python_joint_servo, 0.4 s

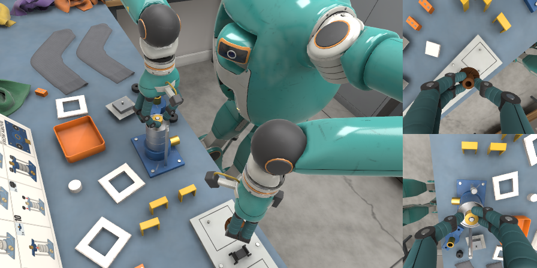R joints 116 23 -83 93 100 -80 86, 383 104 139, -1 0 -100, 99 14 -1, 18, tips 0 -19 144, 12 11 144, -12 22 146. L joints 63 111 -56 128 -80 71 -98, 335 398 122, 0 0 -100, -70 -71 0, 11, tips 0 14 145, 12 -14 146, -12 -14 146. Torso joints 449. Base. Camera 560 542 629, -38 -55 -75, -88 45 12
right.servo_j([2.025, 0.398, -1.450, 1.624, 1.746, -1.403, 1.497])
right.gripper.move(0.018)
right.move_thumb(0.000, -0.019, 0.144)
right.move_index(0.012, 0.011, 0.144)
right.move_middle(-0.012, 0.022, 0.146)
left.servo_j([1.093, 1.938, -0.977, 2.235, -1.396, 1.241, -1.707])
left.gripper.move(0.011)
left.move_thumb(0.000, 0.014, 0.145)
left.move_index(0.012, -0.014, 0.146)
left.move_middle(-0.012, -0.014, 0.146)
torso.move(0.449)
base.move(0.000, 0.000, 0.000)

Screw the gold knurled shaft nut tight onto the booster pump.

right.servo_j([2.040, 0.412, -1.435, 1.627, 1.762, -1.428, 1.492])
right.gripper.move(0.019)
right.move_thumb(0.000, -0.018, 0.143)
right.move_index(0.012, 0.015, 0.144)
left.servo_j([1.093, 1.938, -0.977, 2.236, -1.397, 1.241, -1.706])
left.gripper.move(0.000)
left.move_thumb(0.000, -0.001, 0.138)
left.move_index(0.012, -0.002, 0.141)
left.move_middle(-0.012, -0.002, 0.141)
